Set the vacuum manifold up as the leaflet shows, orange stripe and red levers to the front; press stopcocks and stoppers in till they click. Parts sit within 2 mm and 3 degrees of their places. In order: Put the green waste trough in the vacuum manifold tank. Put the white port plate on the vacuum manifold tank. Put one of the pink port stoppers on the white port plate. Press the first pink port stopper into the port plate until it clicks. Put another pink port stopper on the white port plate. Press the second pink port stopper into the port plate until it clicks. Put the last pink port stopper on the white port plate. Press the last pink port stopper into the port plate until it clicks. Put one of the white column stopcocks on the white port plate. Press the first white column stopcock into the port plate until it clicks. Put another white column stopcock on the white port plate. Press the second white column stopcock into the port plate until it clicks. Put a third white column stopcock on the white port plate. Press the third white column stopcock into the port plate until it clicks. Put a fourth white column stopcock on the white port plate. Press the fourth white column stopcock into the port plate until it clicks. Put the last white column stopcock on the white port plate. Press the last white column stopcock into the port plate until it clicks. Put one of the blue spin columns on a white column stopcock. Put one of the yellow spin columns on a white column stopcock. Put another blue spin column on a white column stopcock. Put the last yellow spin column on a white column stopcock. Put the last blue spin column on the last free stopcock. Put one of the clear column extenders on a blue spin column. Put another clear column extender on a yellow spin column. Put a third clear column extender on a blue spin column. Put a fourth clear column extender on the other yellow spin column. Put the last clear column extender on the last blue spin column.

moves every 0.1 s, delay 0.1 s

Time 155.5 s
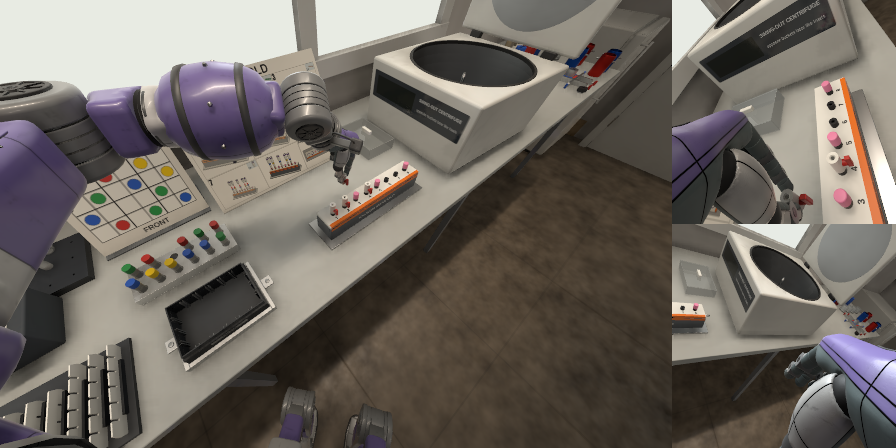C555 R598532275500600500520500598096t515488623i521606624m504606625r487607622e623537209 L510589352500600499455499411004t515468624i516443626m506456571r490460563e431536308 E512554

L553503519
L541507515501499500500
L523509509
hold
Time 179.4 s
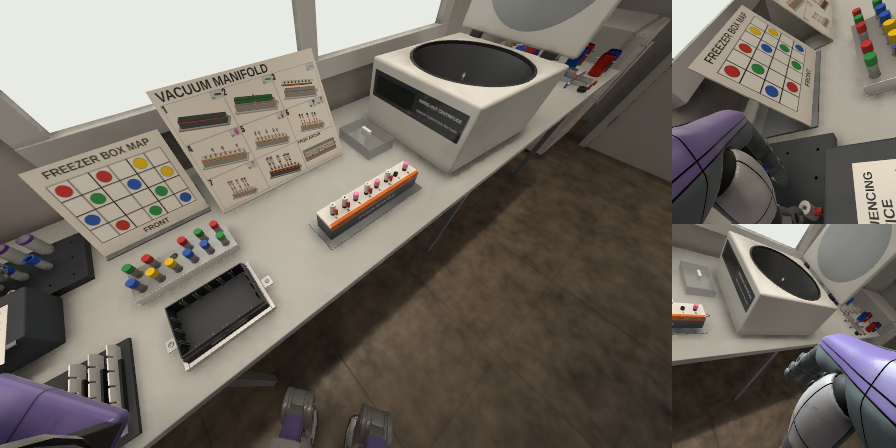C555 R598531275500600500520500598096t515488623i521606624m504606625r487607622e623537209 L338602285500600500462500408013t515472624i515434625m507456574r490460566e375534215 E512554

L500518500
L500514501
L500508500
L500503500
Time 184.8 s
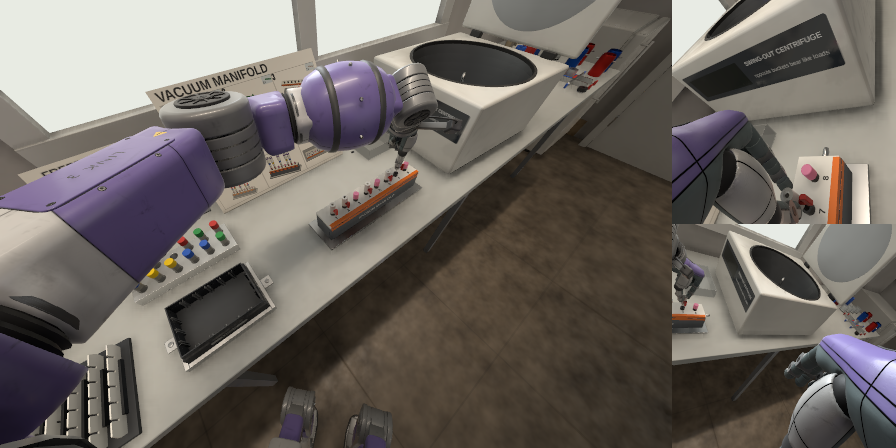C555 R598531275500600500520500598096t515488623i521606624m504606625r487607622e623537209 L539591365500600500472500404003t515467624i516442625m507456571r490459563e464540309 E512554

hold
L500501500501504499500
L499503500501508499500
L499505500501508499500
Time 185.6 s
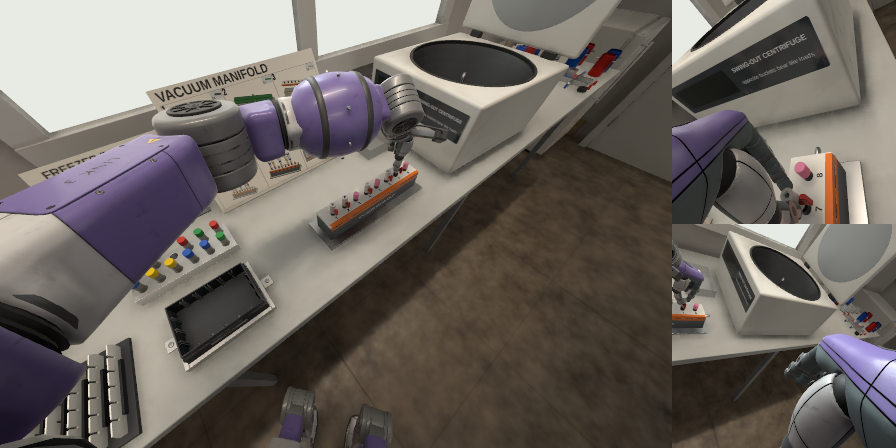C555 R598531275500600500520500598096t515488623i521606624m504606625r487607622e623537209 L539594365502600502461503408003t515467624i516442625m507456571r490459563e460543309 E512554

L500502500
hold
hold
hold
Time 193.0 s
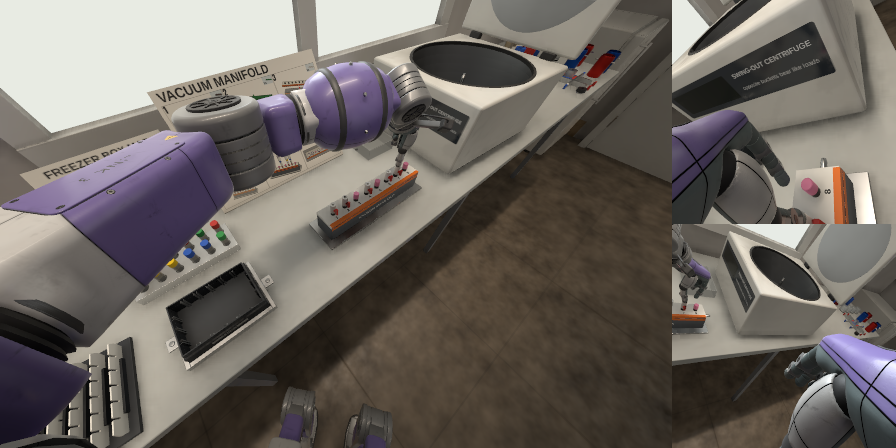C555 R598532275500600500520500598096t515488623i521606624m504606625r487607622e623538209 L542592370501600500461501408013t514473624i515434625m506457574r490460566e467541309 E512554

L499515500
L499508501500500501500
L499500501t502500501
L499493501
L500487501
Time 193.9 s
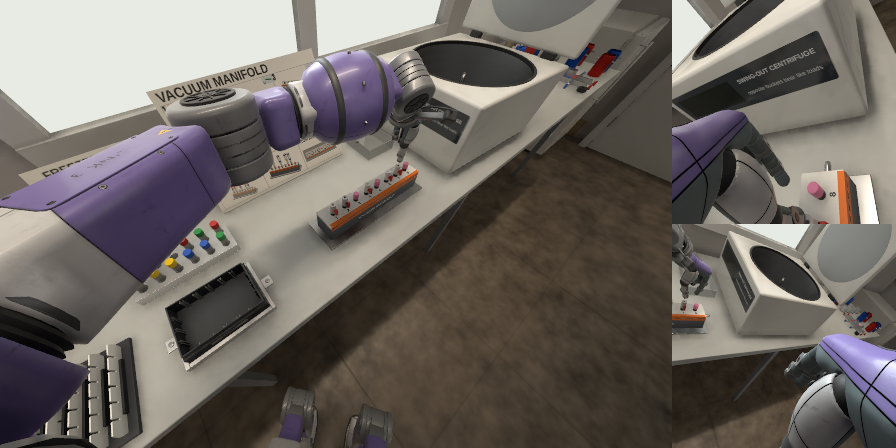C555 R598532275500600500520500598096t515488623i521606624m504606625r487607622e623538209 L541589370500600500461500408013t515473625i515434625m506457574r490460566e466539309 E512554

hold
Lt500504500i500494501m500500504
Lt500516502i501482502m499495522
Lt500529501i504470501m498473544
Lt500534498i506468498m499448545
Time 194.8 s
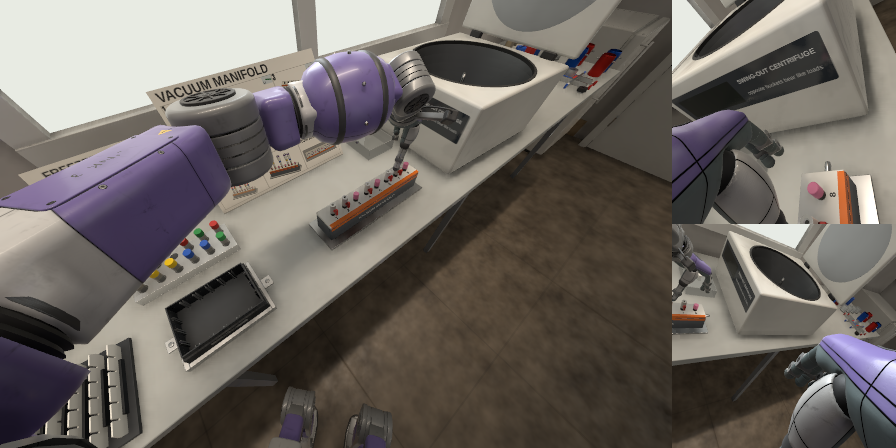C555 R598532275500600500520500598096t515488623i521606624m504606625r487607622e623538209 L541589369500600500461500408096t515512623i522396625m506396625r490460566e466539309 E512554

L499500500t500497501i501502501m501504500
L494499498t500491501i501508500m500511500e491498502
L485499495t500489501i501511500m500512500e480497504
L471498491t500489500i500510499m500512500
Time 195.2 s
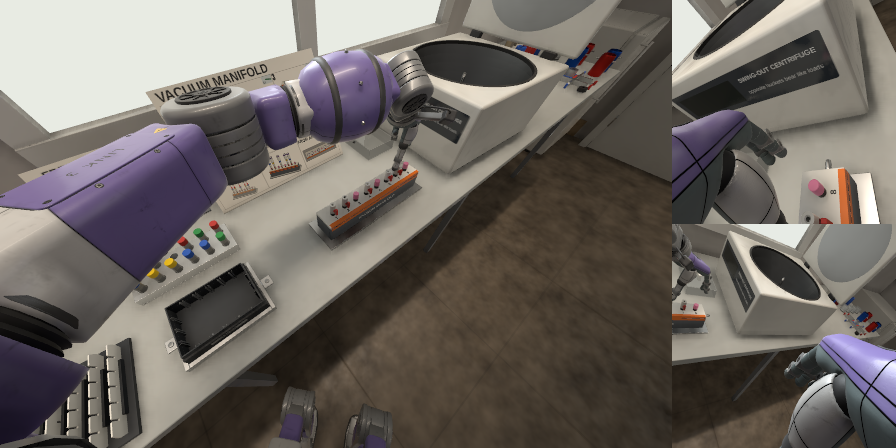C555 R598532275500600500520500598096t515488623i521606624m504606625r487607622e622537209 L538588368500600500461500408085t515504624i524405626m506404625r490460566e462538310 E512554

L457497487t500489500i500510500m500512500
L445497482500499500500t500488500i500512500m500512500
L440497480t500486500i500513500m500512500e435499494
L438496479499499500500t500488500i500512500m500512500e435496489
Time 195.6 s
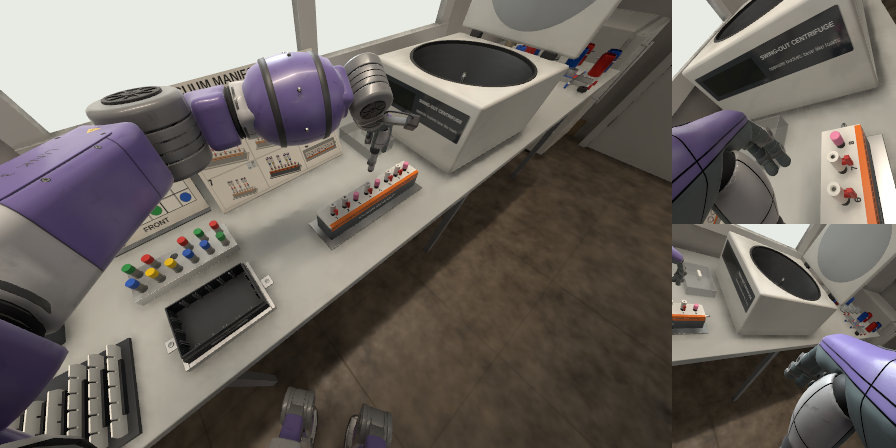C555 R598532275500600500520500598096t515488623i521606624m504606625r487607622e623538209 L518587362500600501462501408057t515490624i524419625m506418625r490460566e438539309 E512554

L436496479t500489500i500512500m500512500e436496483
L436496479499499500500t500490500i500505500m500505500e438496477
L435496479499499500500t500492500i500505500m500505500e441495472
L437497478t501497499i500503499m500503499e443492467
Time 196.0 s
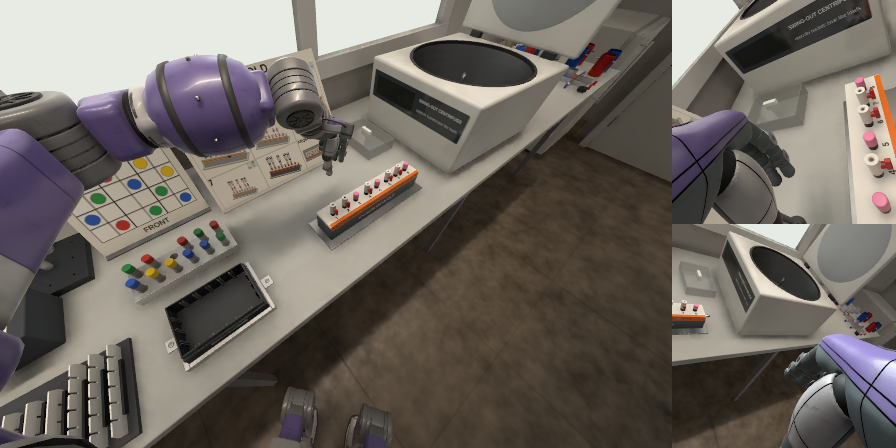C555 R598532275500600500520500598096t515488623i521606624m504606625r487607622e623538209 L491585353500600501463501407035t515478624i524428625m506428625r490460566e412537300 E512554

L437497479499499500500t502483496i499512498m500512497r500500498
L437496479t500501500i500501500m500501500r500500501
L436496479499499501500t501488497i499505499m500505498r500500499
L437495479t499507502i501495501m500495502r500500501
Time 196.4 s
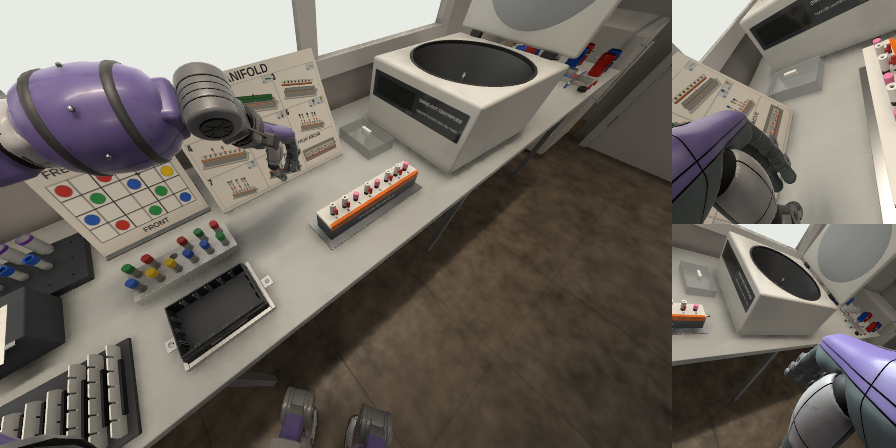C555 R598531275500600500520500598096t515488623i521606624m504606625r487607622e623537209 L464583343500600501464501407022t516471623i523434625m506434624r490460566e390533282 E512554

L437496480499499500500
L436496479
L437496479500499500500
L437497479
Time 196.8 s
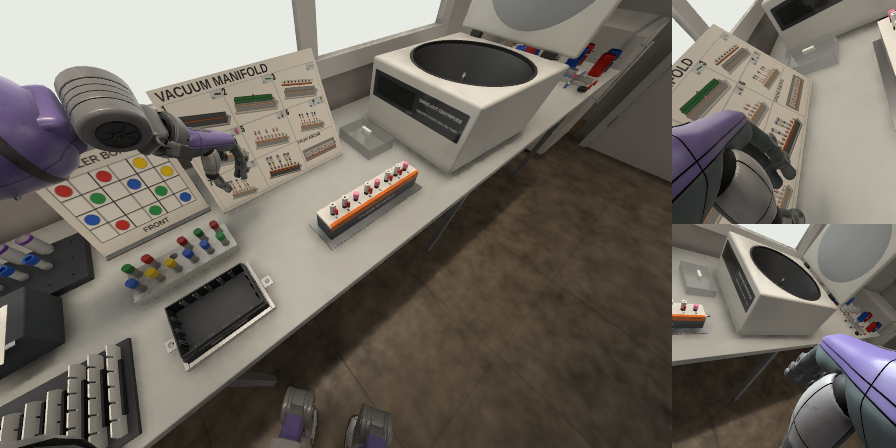C555 R598531275500600500520500598096t515488623i521606624m504606625r487607622e623537209 L438582334500600501465501406029t515475624i524431625m506431625r490460566e376527258 E512554

L437496480
L438496480499499500500e492489449
L436496479
L438496479500499500500
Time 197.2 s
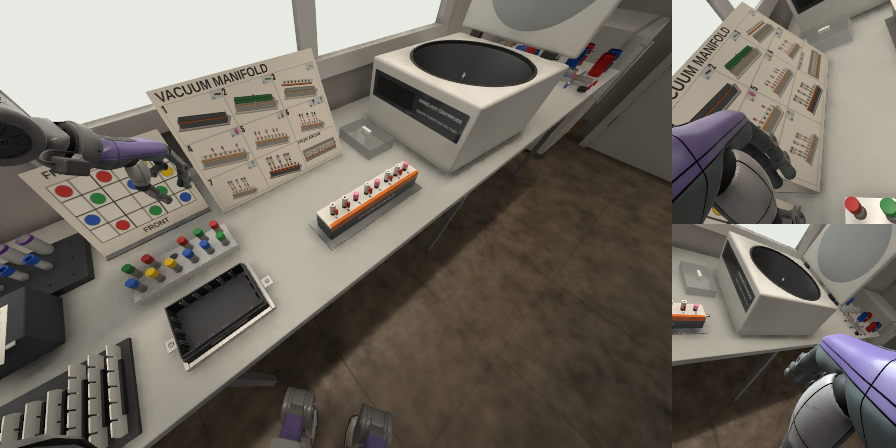C555 R598532275500600500520500598096t515488623i521606624m504606625r487607622e623538209 L412580326501600500467501406029t515475624i524431625m506431626r490460566e373522235 E512554

L435496479
L437496479499499501500e503498469
L437497479e503503474
L437497479500499500500e503504479
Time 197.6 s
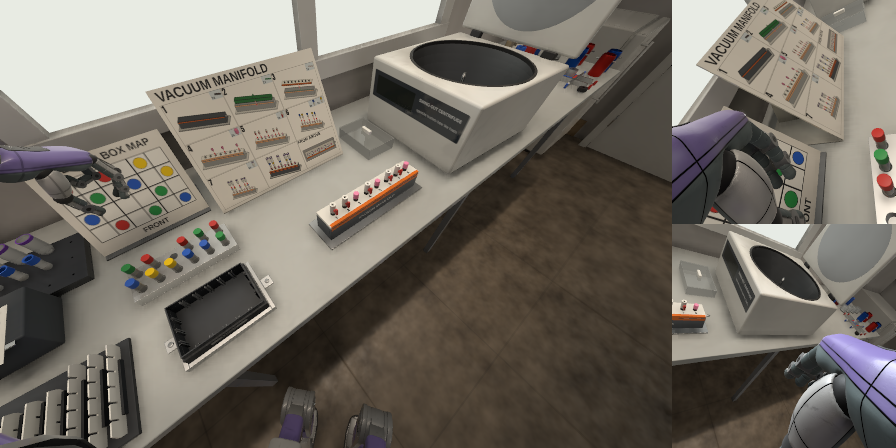C555 R598531275500600500520500598096t515488623i521606624m504606625r487607622e623537209 L385578316500600500468500405029t515475624i524431625m506431626r490460566e374520221 E512554

L437496479e502505485
L438496479e501508492
L437497480499499501500e500507499
L437502480e499509505
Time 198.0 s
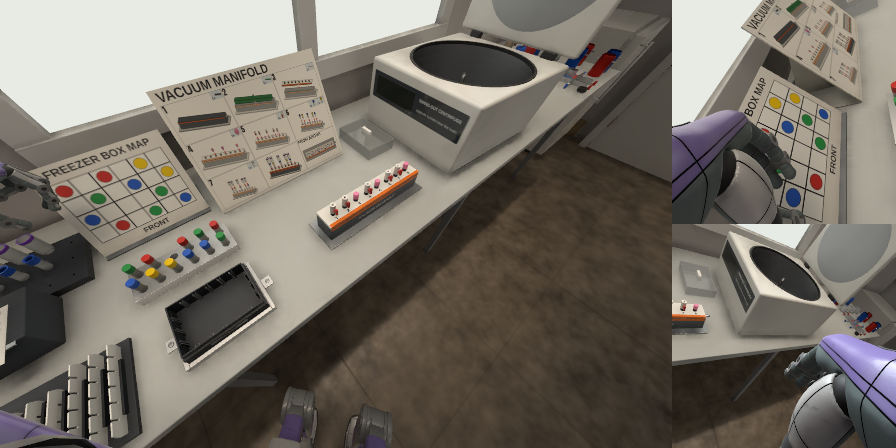C555 R598531275500600500520500598096t515488623i521606624m504606625r487607622e623537209 L358577307501600500470501405029t515475624i524431625m506431626r490460566e374523217 E512554

L442510481
L456529486
L471545491500499501500
L486545496
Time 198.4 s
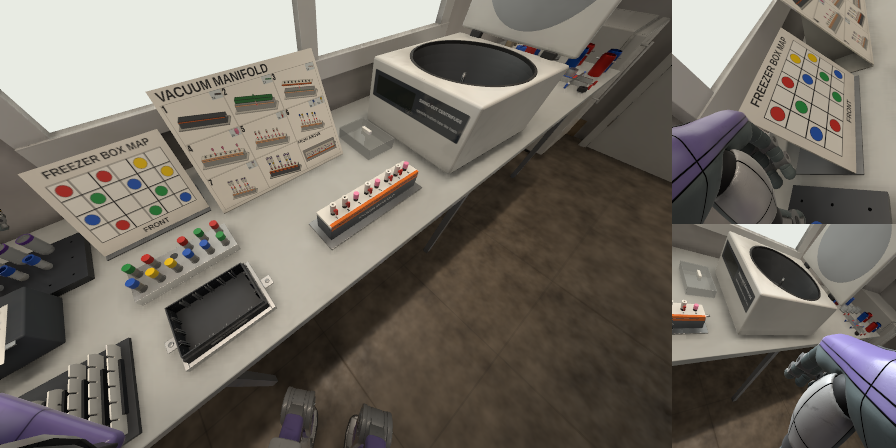C555 R598531275500600500520500598096t515488623i521606624m504606625r487607622e623537209 L339587301501600500470500405029t515475624i524431625m506431626r490460566e373528222 E512554

L495534498
L500518499
hold
hold
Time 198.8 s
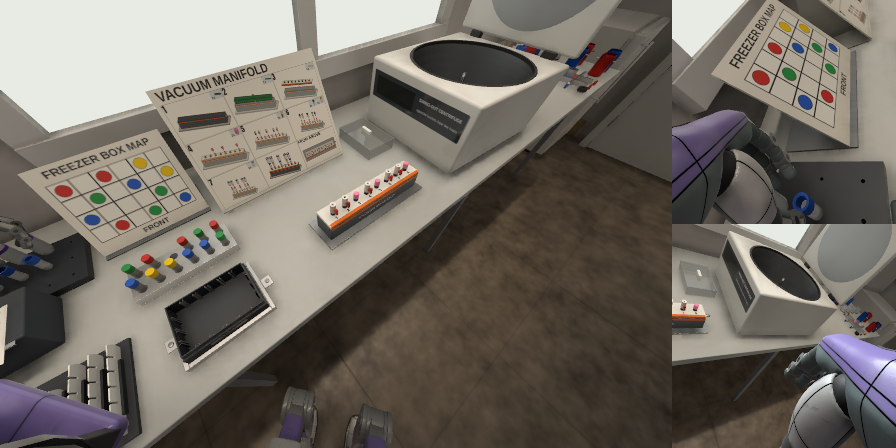C555 R598531275500600500520500598096t515488623i521606624m504606625r487607622e623537209 L338597300500600500470500404029t515475624i524431625m506431626r490460566e373530224 E512554

L500500500
L500502501
L500509501
L500516501
L500518501
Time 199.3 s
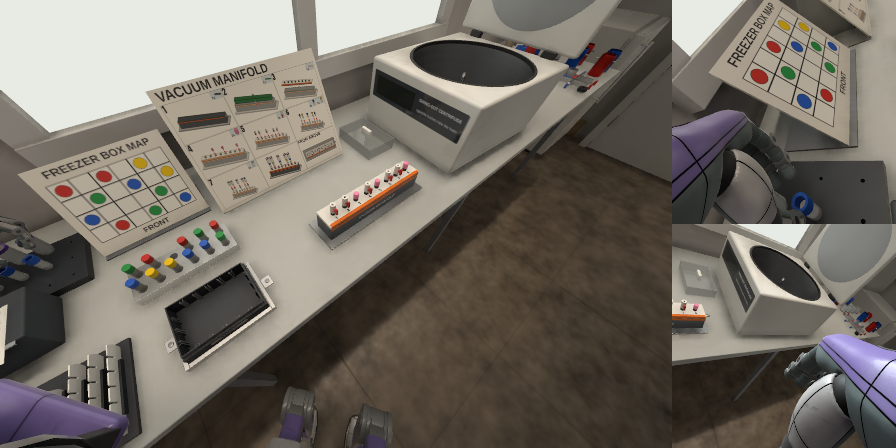C555 R598531275500600500520500598096t515488623i521606624m504606625r487607622e623537209 L338599301500600500470500404029t515475624i524431625m506431626r490460566e373532225 E512554

L500516500
L500509500
L500503500
hold
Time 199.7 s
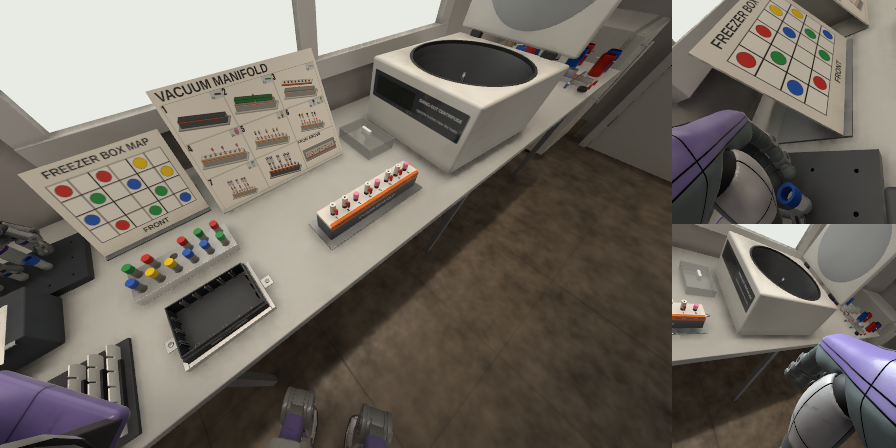C555 R598531275500600500520500598096t515488623i521606624m504606625r487607622e623537209 L338604301500600500471500404029t515475624i524431625m506431626r490460566e373533226 E512554

hold
Lt500494500i500504500m500506500
hold
Lt500494500i500505500m500506500
Lt500495500i500505500m500506500
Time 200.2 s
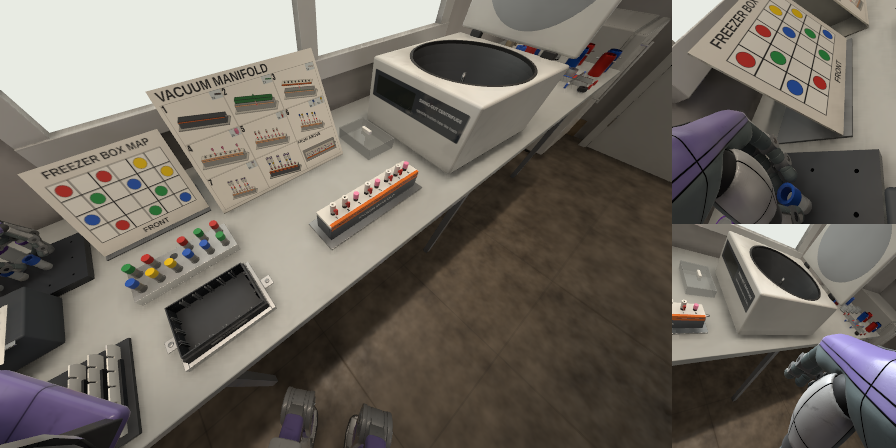C555 R598531275500600500520500598096t515488623i521606624m504606625r487607622e623537209 L338604301500600500471500404019t515470624i524435625m506437626r490460566e373533226 E512554

Lt500496500i500505500m500506500
Lt500496500i500505500m500506500
Lt500501500i499505500m500500499
Lt500496499i499501500m500503499
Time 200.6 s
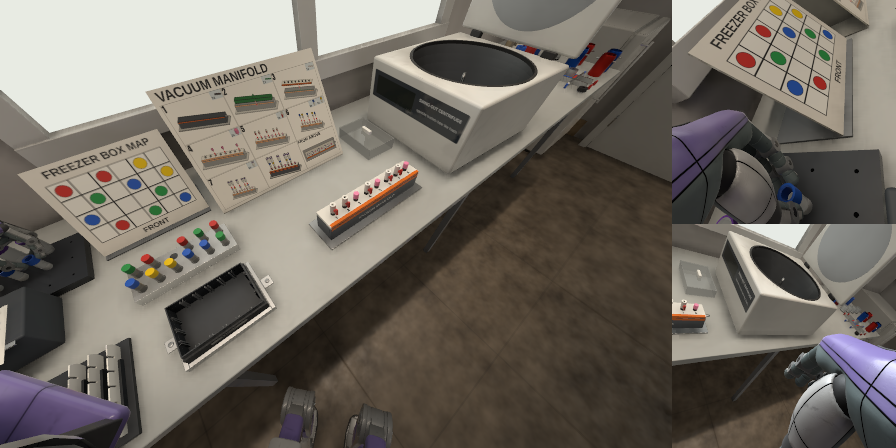C555 R598531275500600500520500598096t515488623i521606624m504606625r487607622e623537209 L338604301500600500471500404014t515469625i524440626m506441626r490460566e373533226 E512554

Lt501490497i499502499m500504498r500500498
Lt501487496i499502498m500506498r500500497
L500493500t501490497m499505498
L501480500r500500497
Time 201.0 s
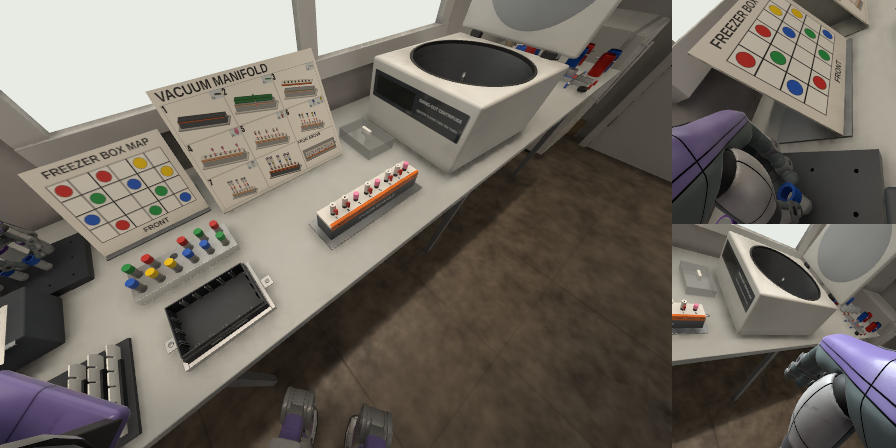C555 R598531275500600500520500598096t515488623i521606624m504606625r487607622e623537209 L338603301500600500471500404012t515467624i524439625m507441626r490460563e373533226 E512554

L509467502t500492498r500500497
L523458507i500504499
L539463513r500500497
L552478517t500491497
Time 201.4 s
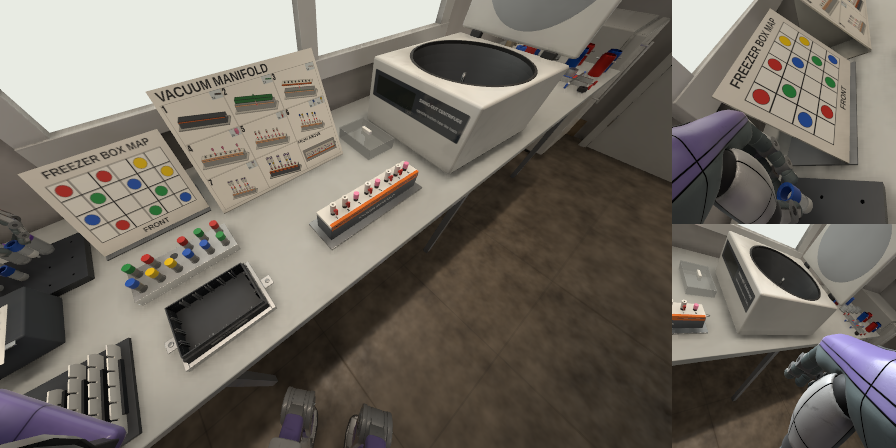C555 R598531275500600500520500598096t515488623i521606624m504606625r487607622e623537209 L347588304500600500471500404012t515467624i524439625m506441626r490460560e374526220 E512554

L560491519t500490497i499505499m500506497r500499497
L563496520t501489497m500507497e501489497
L563498520r500499498e499492506
L564498520r500499499e499491510
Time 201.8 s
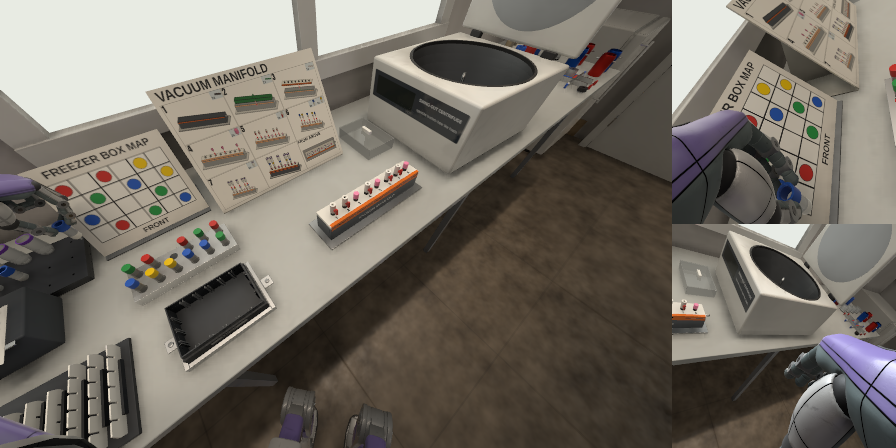C555 R598532275500600500520500598096t515488623i521606624m504606625r487607622e623538209 L373586312499600500471500404012t515467624i524439625m506441626r490459557e374521219 E512554

L563498519m500506497r500499499e498493516
L563499519
L564497521
L563499520
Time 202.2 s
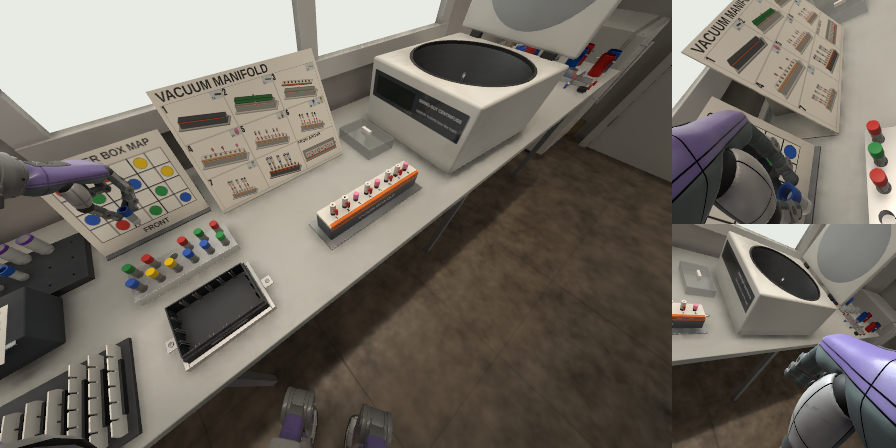C555 R598531275500600500520500598096t515488623i521606624m504606625r487607622e623537209 L399585321499600500470500405012t515467624i524439625m506441625r490458556e373519228 E512554

L563498520
L563498520500499499500
L563498519
L564498520
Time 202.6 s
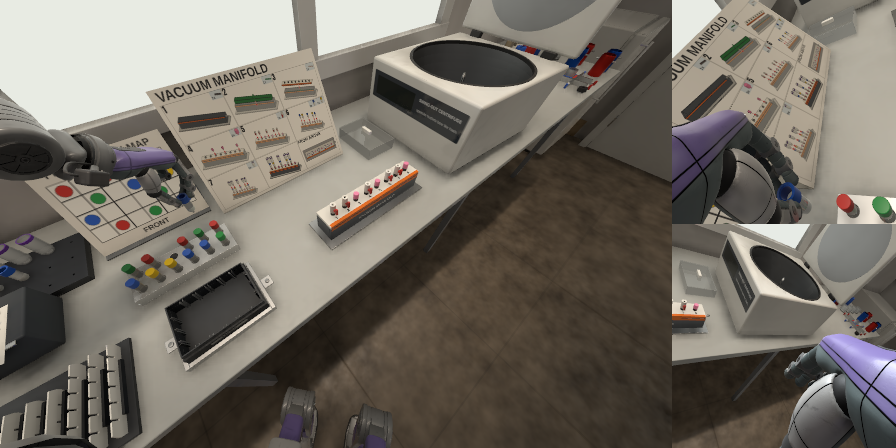C555 R598531275500600500520500598096t515488623i521606624m504606625r487607622e623537209 L426584329500600500471500404012t515467624i524439625m506441625r490458556e374524247 E512554

L563498520
L562498520
L563497520t500490497m500505498r500499499e528513559
L562497519t500492498i499504499
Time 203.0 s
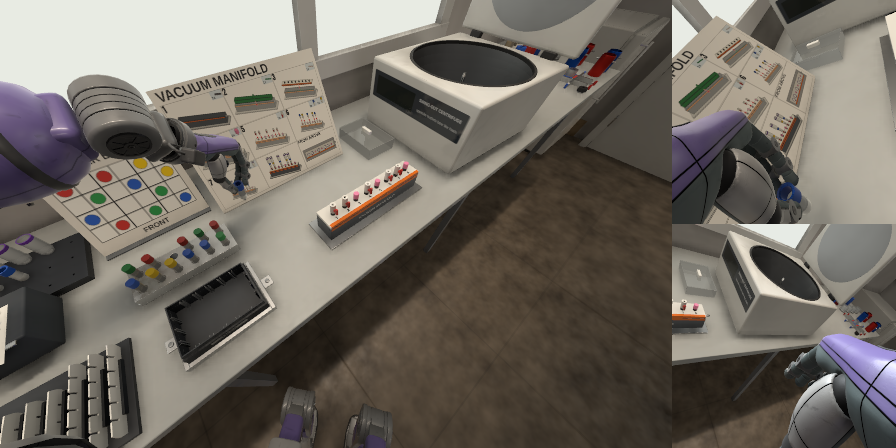C555 R598531275500600500520500598096t515488623i521606624m504606625r487607622e623537209 L453583337500600499471500404012t515467624i524439625m506441625r490458556e383531271 E512554

L562497519m500504499r500499500
L562499519
L564498520t500492498
L564498520501500500500e554505542
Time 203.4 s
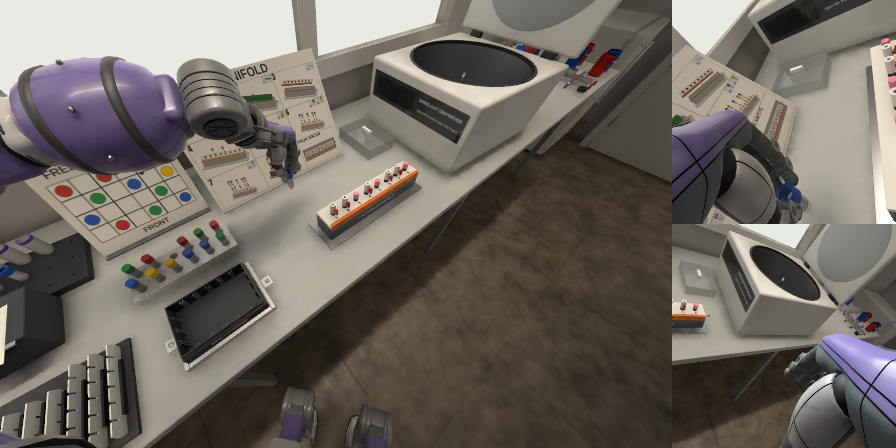C555 R598531275500600500520500598096t515488623i521606624m504606625r487607622e623537209 L479582346500600500471500404013t515467624i524439625m506440626r490457556e401535293 E512554

L563498519
L562498519t500490497m500506497
L564497519t501489497i499505498
L562498519t501488496m500507497e562498520
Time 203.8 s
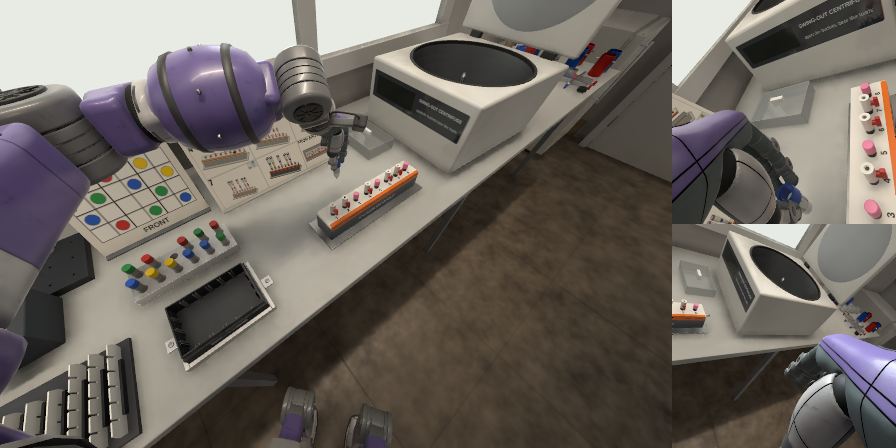C555 R598531275500600500520500598096t515488623i521606624m504606625r487607622e623537209 L506582354500600500471500404012t514467624i524440625m506441626r490457556e426537307 E512554

L561498519
L560498519501499499500
L554498517
L541499513
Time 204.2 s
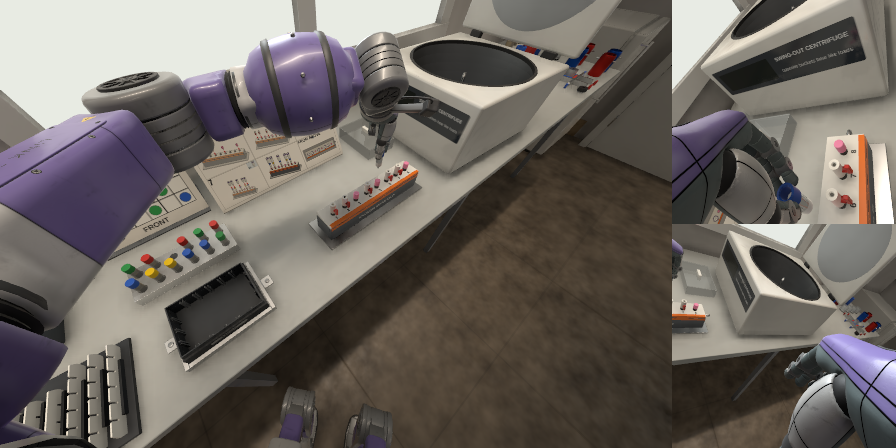C555 R598531275500600500520500598096t515488623i521606624m504606625r487607622e622537209 L530581362500600500472500404012t514467624i524440625m507441626r490457556e452536311 E512554

L526499509
L516499506
L509499503t501491498i499504499m499506498
L504500501t501492498i500503499m499505498
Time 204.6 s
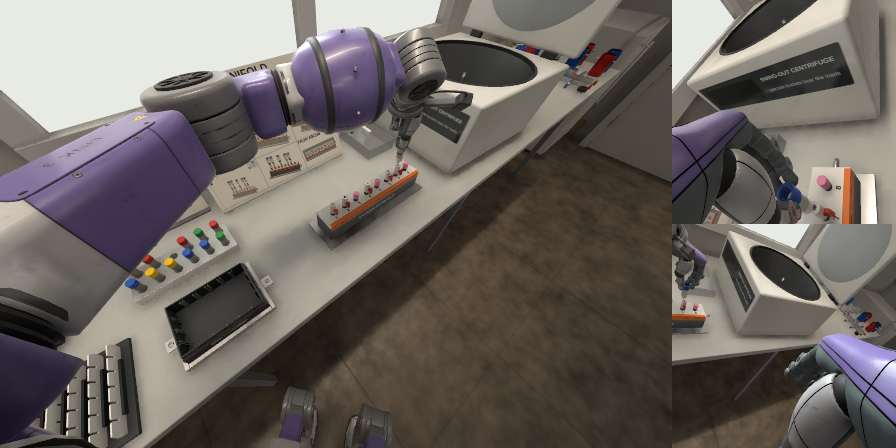C555 R598531275500600500520500598096t515488623i521606624m504606625r487607622e623537209 L539580365500600500472500404012t514467624i524440625m507441626r490457556e462535310 E512554

hold
hold
hold
hold
L500505500501500503500
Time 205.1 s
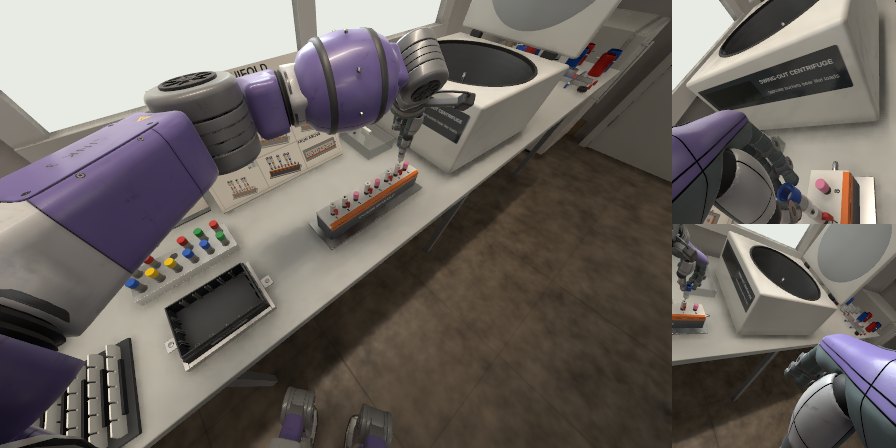C555 R598531275500600500520500598096t515488623i521606624m504606625r487607622e623537209 L539580365501600501472501404012t515467624i524440625m506441626r490457556e462535310 E512554

L501509500502500505500
L501510500e505500499
L500509500e501500500
L499506500
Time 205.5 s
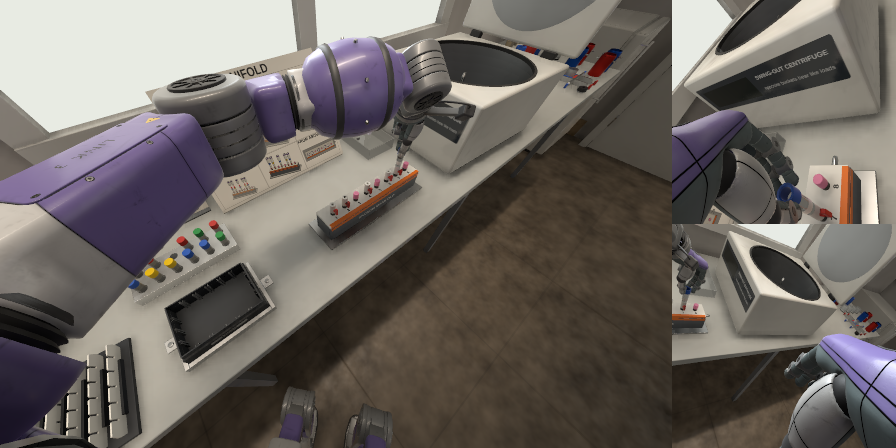C555 R598531275500600500520500598096t515488623i521606624m504606625r487607622e623537209 L539584365496600502472501404012t515467624i524440625m506441626r490457556e464536310 E512554

hold
hold
Lt501496499i499501500m500502499
Lt499500500i500501500m500501500
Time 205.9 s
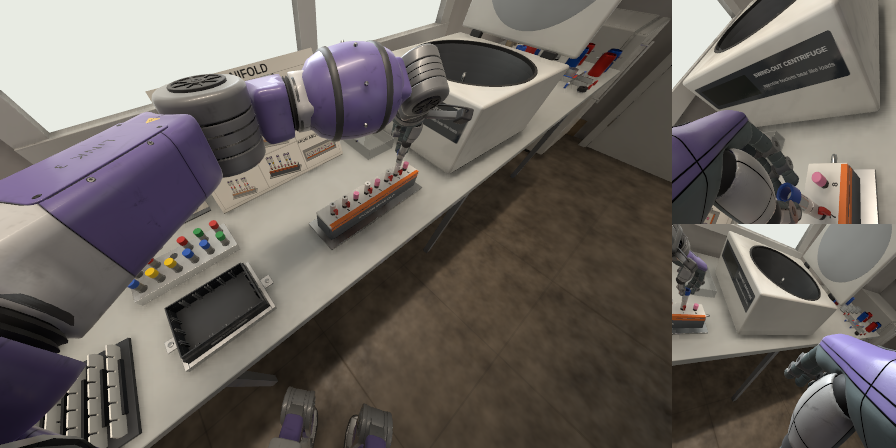C555 R598531275500600500520500598096t515488623i521606624m504606625r487607622e623537209 L539584365496600502472501404013t515467624i524439625m506441626r490457556e464536310 E512554

Lt500501500i500499500m500499500
Lt500502500i500498500m500498500
Lt500502500i500497500m500497500
Lt500503500i500497500m500497500
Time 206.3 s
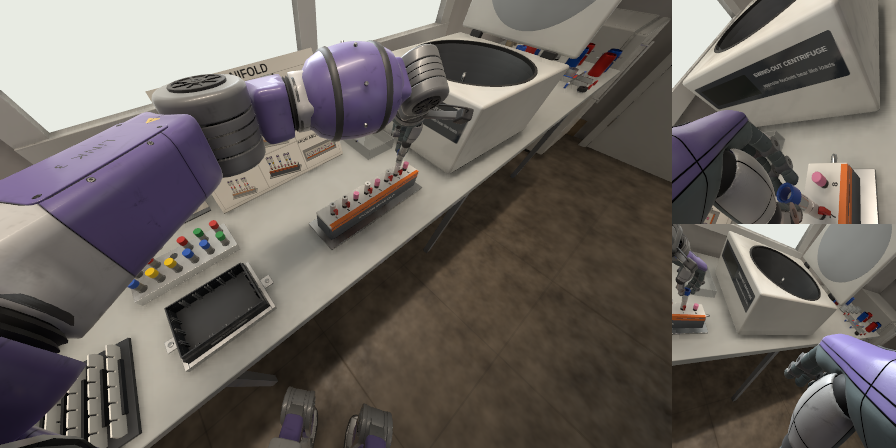C555 R598531275500600500520500598096t515488623i521606624m504606625r487607622e623537209 L539585365496600502472501404017t515470625i524437625m506439626r490457556e464536310 E512554

Lt500506500i500494500m500492500r500502504
Lr500503506
Lm500495499r500503507
Lr500501505
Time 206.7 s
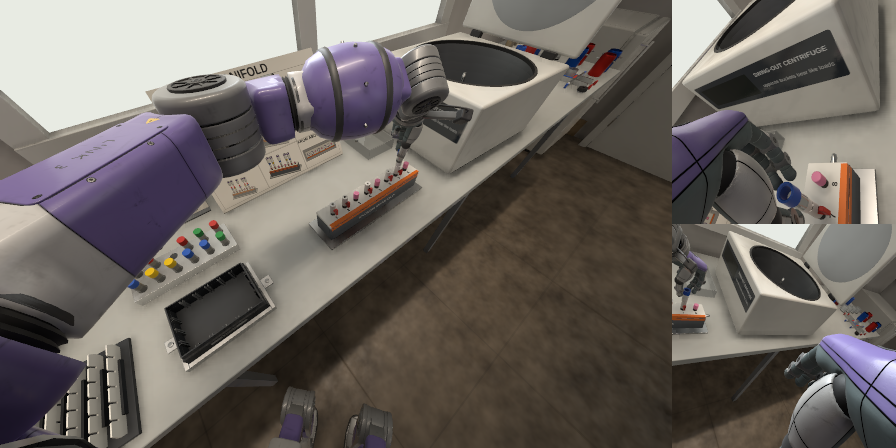C555 R598531275500600500520500598096t515488623i521606624m504606625r487607622e623537209 L539585365496600502472501404029t514475625i524432625m506431626r490460561e464536310 E512554

Lr500500504
hold
L493498498500499500500r500500502
L481495493500496500500t501500500
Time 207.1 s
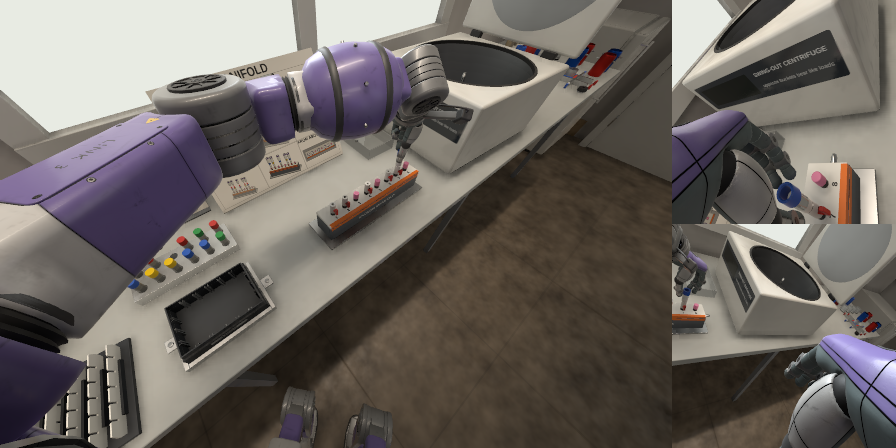C555 R598531275500600500520500598096t515488623i521606624m504606625r487607622e622537209 L538584364496600502473501404030t514476624i524431625m506431625r490460565e463536310 E512554

L464496488500492500500
L449500482500489500500
L439503478500488500500e443503498
L435504477500487500500e441502494
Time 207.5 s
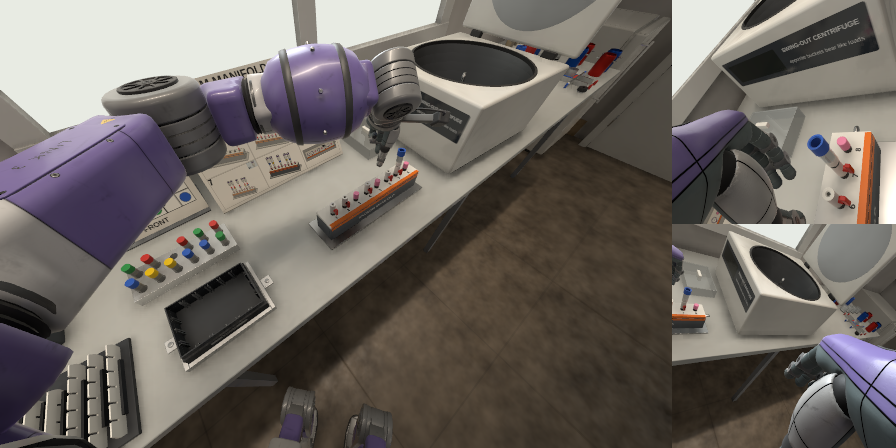C555 R598531275500600500520500598096t515488623i521606624m504606625r487607622e622537209 L519584357496600503486502401030t515476624i524431625m506431625r490460566e444537310 E512554

L436505477499487500500e446502490
L436505477499486500500e448502486
L436504477499486500500e448501482
L436505477499486500500e449501478
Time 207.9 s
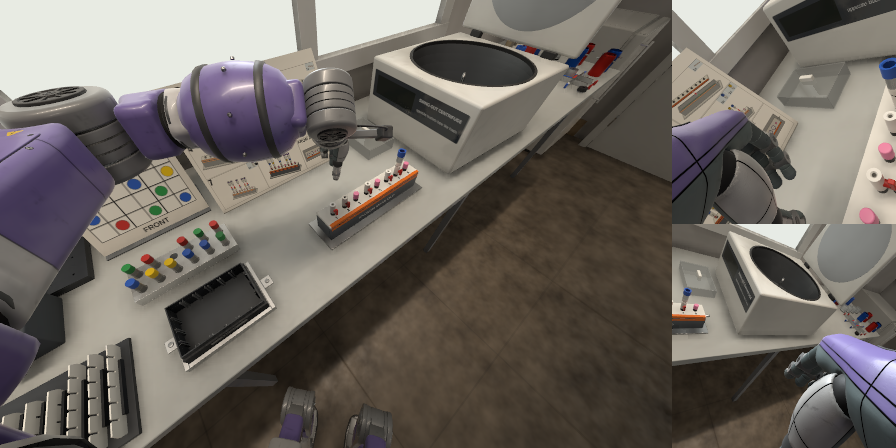C555 R598531275500600500520500598096t515488623i521606624m504606625r487607622e623538209 L492585348497600502506502400030t515476624i524431625m506431625r490460566e421538305 E512554

L437505477499487500500e450499474
L435505477499487500500e450497469
L435504477499487500500e452497464
L435504477499486500500e454494460
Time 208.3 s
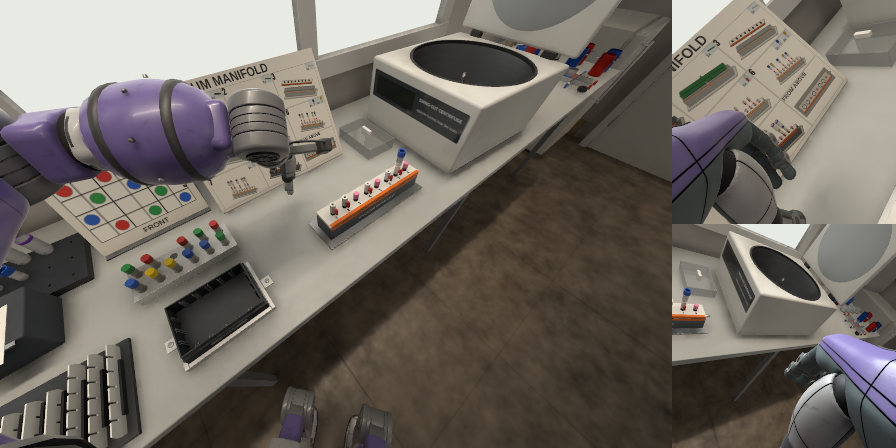C555 R598531275500600500520500598096t515488623i521606624m504606625r487607622e623537209 L466587338497600501524502403030t515476624i524431625m506431625r490460566e400537292 E512554

L436504477499486500500e458491457
L437505477499487500500e461489453
L436505477500487500500e464487448
L436504477500487500500
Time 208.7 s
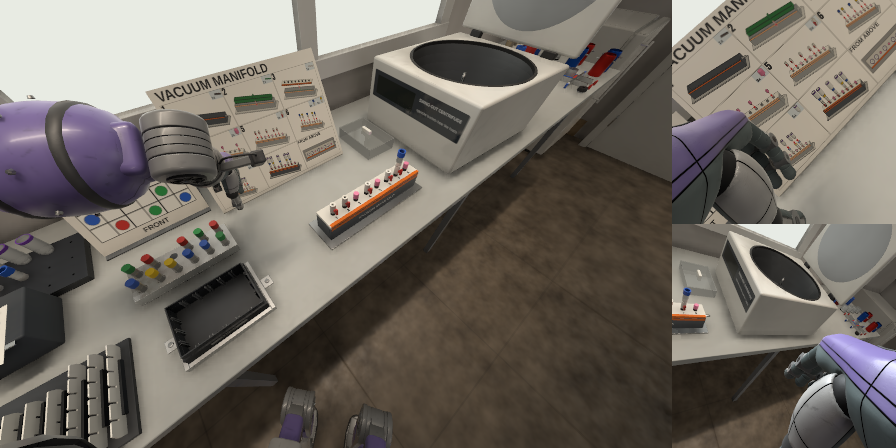C555 R598531275500600500520500598096t515488623i521606624m504606625r487607622e623537209 L438589328498600501543502410030t515476624i524431625m506431625r490460566e383532271 E512554

L438504477500487500500
L437504477500486500500
L436503477500486500500
L436503477499487500500
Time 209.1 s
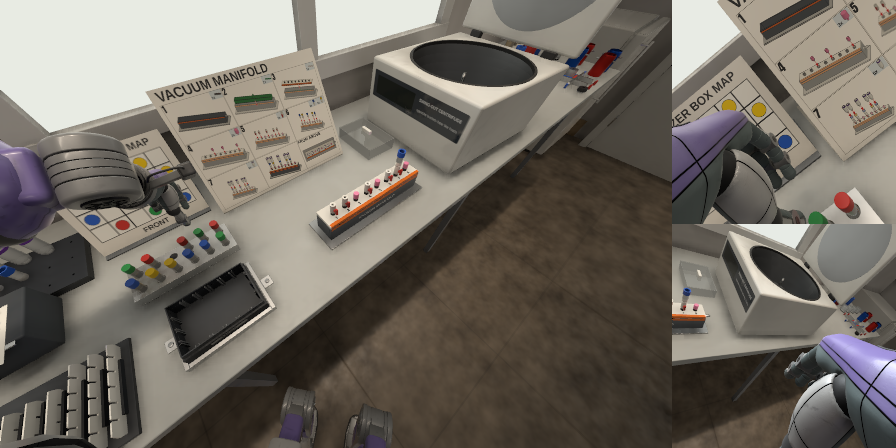C555 R598531275500600500520500598096t515488623i521606624m504606625r487607622e623537209 L412591318498600501560502420030t515476624i524431625m506431625r490460566e374524247 E512554

L437504478499487500500e495483450
L437504478500487500500e499487453
L437504477500487500500
L438504477500487500500
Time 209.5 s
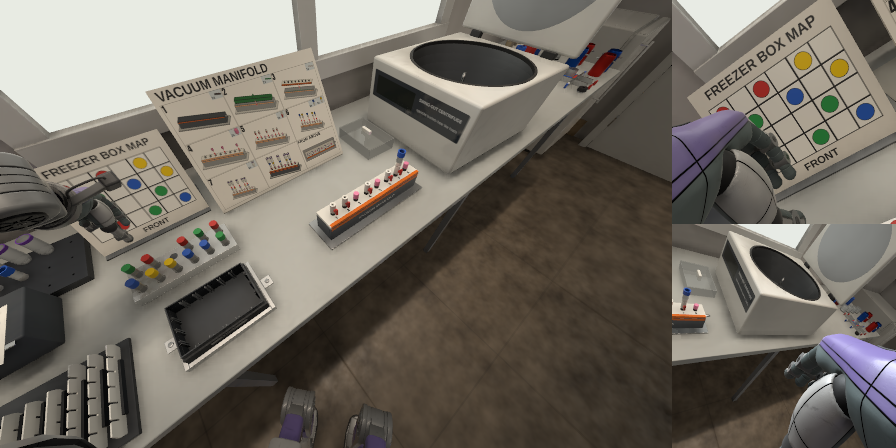C555 R598531275500600500520500598096t515488623i521606624m504606625r487607622e623537209 L386592308499600500574501432030t515476625i524431625m506431625r490460566e373518227 E512554

L436504477500487500500
L438503478500487500500
L437504477500487500500e504495481
L436504477500486500500e503498486
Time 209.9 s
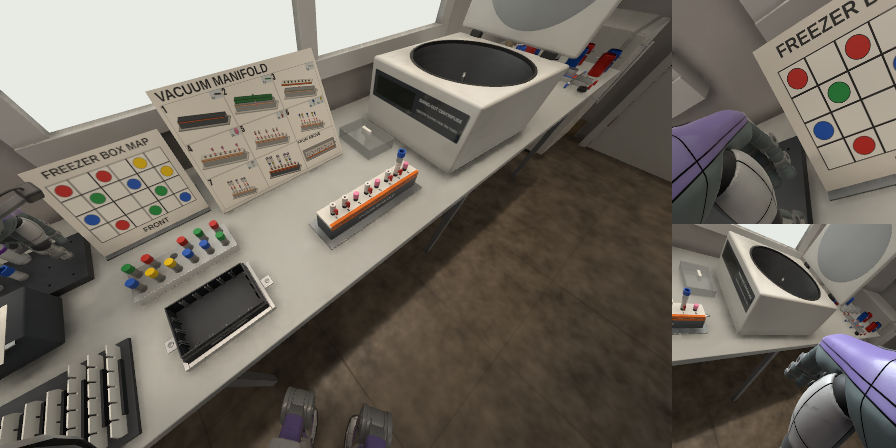C555 R598531275500600500520500598096t515488623i521606624m504606625r487607622e622537209 L359594299500600500585500448030t515476625i524431625m506431625r490460566e375513217 E512554

L437504477500487500500e502499492
L437504477500487501500e501500496
L438503477500487501500
L439503479500487500500
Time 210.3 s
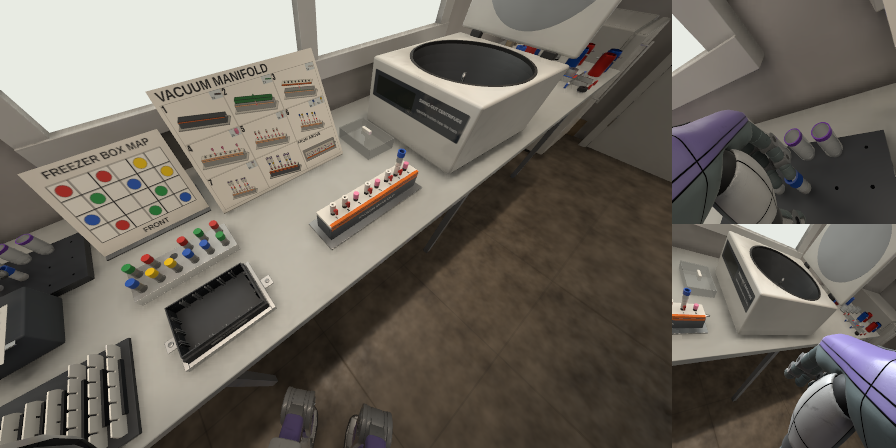C555 R598531275500600500520500598096t515488623i521606624m504606625r487607622e623537209 L332595289500600500594500465030t515476625i524431625m506431625r490460566e376513215 E512554

L448503482500489500500
L465502488500493501500
L478501492500495501500
L485501495
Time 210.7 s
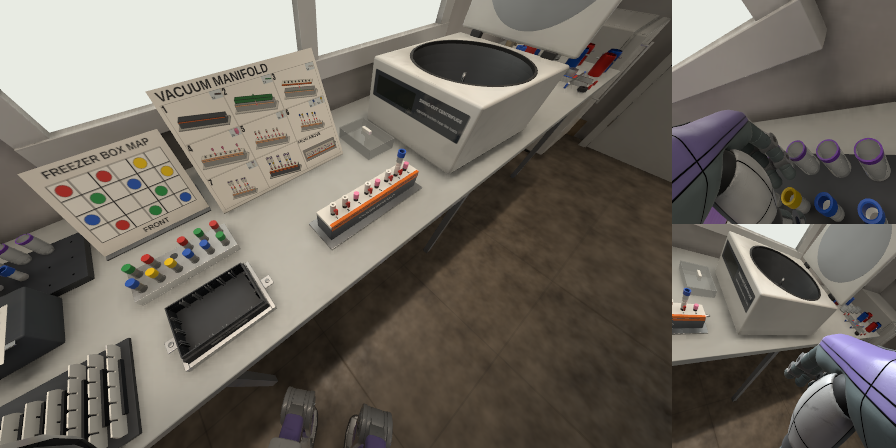C555 R598531275500600500520500598096t515488623i521606624m504606625r487607622e623537209 L316596283500600500597500477030t515476625i524431625m506431625r490460566e375514219 E512554

L491500497500498500500
L496500499
hold
hold
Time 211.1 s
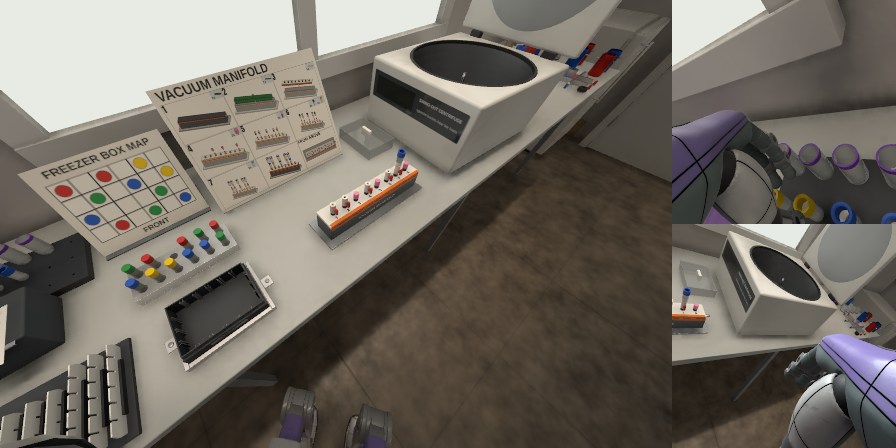C555 R598531275500600500520500598096t515488623i521606624m504606625r487607622e623537209 L313597282500600500598500478030t515476625i524431625m506431625r490460566e375515220 E512554

hold
L500509500
L500517500
L501519500
L500515500e499507503
